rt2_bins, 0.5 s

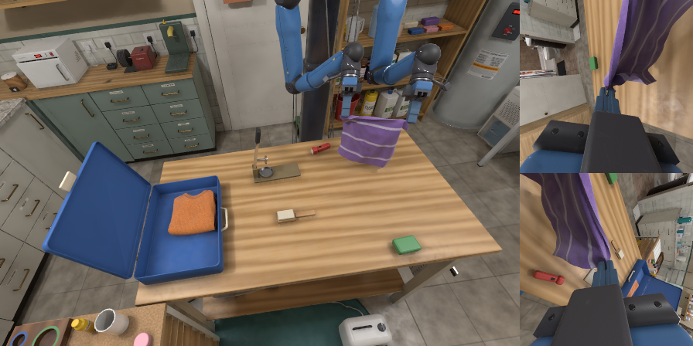R 448 -70 269, 66 -25 -71, 64 -30 71, 3. L 538 138 270, 63 -32 -70, -65 27 -71, 2. Base. Camera 1171 -445 837, -66 2 -75, 13 99 -8

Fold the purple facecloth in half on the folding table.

0 128 128 128 128 128 128 247 128 128 128 128 128 128 253 128 128 128
